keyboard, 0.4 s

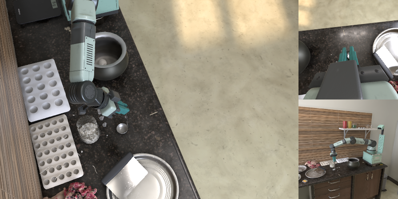R -56 1042 542, 56 81 17, 39 -7 -92, 11. Camera 1204, 3 87 49, 100 -4 0

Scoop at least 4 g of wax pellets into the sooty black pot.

> d2 f8 s4 k8 e1 j23 x1
